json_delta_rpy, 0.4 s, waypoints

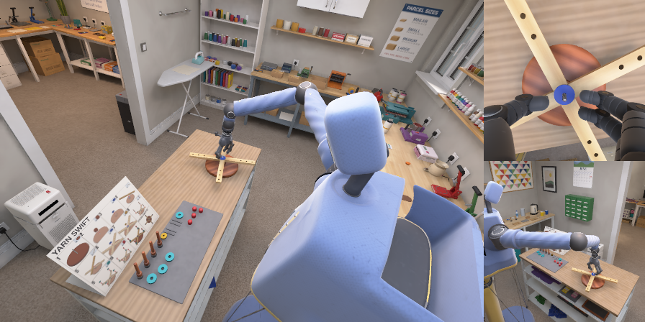R 820 -461 118, 8 0 -100, 8 -100 1, 47, tips 0 -36 159, 15 33 160, -15 34 160. Base. Camera 89 475 1093, 40 -65 -65, -78 -61 13

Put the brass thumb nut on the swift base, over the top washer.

{"arm": {"position": {"x": 0.0, "y": 0.6, "z": 10.3}, "rotation": {"roll": 0.0, "pitch": 0.2, "yaw": 0.0}, "thumb": {"thumb_x": 0.0, "thumb_y": 0.8, "thumb_z": 0.1}, "index": {"index_x": 0.0, "index_y": -0.5, "index_z": -0.1}, "middle": {"middle_x": 0.0, "middle_y": -0.4, "middle_z": -0.1}}}
